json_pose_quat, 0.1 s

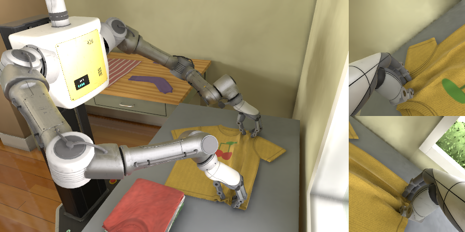R 728 -118 17, 2 0 -100, 100 5 2, 22, tips 16 33 133, 24 70 135, 6 71 135, -11 71 131. L 708 255 16, 1 0 -100, -100 -5 -1, 19, tips 16 -36 133, 24 -71 135, 6 -72 135, -11 -70 131. Base. Camera 859 -713 700, -39 76 -53, 90 43 -5
{"right": {"position": [0.728, -0.118, 0.017], "rotation": [0.009, 0.688, 0.726, 0.007], "gripper": 0.022, "thumb": [0.016, 0.033, 0.133], "index": [0.024, 0.070, 0.135], "middle": [0.006, 0.071, 0.135], "ring": [-0.011, 0.071, 0.131]}, "left": {"position": [0.708, 0.255, 0.016], "rotation": [0.005, -0.726, 0.688, -0.005], "gripper": 0.019, "thumb": [0.016, -0.036, 0.133], "index": [0.024, -0.071, 0.135], "middle": [0.006, -0.072, 0.135], "ring": [-0.011, -0.070, 0.131]}, "base": [0.000, 0.000, 0.000]}

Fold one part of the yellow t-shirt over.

{"right": {"position": [0.728, -0.118, 0.014], "rotation": [0.008, 0.688, 0.726, 0.006], "gripper": 0.029, "thumb": [0.015, 0.029, 0.134], "index": [0.025, 0.073, 0.136], "middle": [0.006, 0.073, 0.136], "ring": [-0.011, 0.072, 0.131]}, "left": {"position": [0.708, 0.255, 0.015], "rotation": [0.004, -0.726, 0.687, -0.004], "gripper": 0.016, "thumb": [0.016, -0.041, 0.132], "index": [0.024, -0.068, 0.134], "middle": [0.006, -0.071, 0.134], "ring": [-0.011, -0.069, 0.131]}}
